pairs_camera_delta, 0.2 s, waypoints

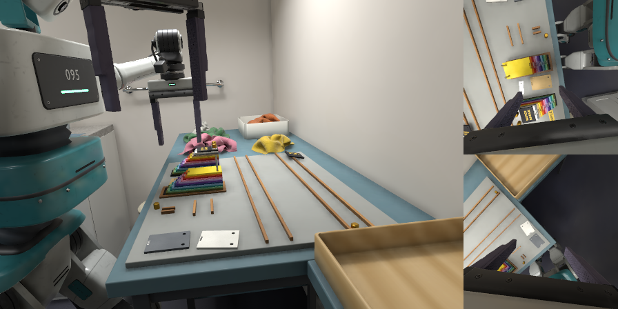R -100 -82 401, 7 96 25, -72 22 -66, 128. L -146 -43 801, 7 96 26, -100 7 -1, 96. Base. Camera 294, -7 -96 -26

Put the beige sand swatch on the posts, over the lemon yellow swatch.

R: position x=+0 y=+0 z=+0 | L: position x=+0 y=+5 z=+2 | base forward=+0 left=+0 turn_left=+0.0
